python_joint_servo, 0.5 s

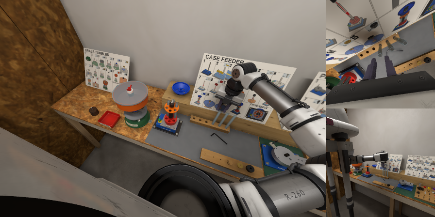R joints 64 95 -87 102 95 -92 52, 736 -112 184, 0 0 -100, -25 -97 0, 24. Torso joints 665. Base. Camera 241 29 670, 60 24 -77, 37 -93 0
arm.servo_j([1.112, 1.653, -1.526, 1.775, 1.656, -1.597, 0.915])
arm.gripper.move(0.024)
torso.move(0.665)
base.move(0.000, 0.000, 0.000)

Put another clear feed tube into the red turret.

arm.servo_j([1.108, 1.627, -1.551, 1.778, 1.622, -1.578, 0.921])
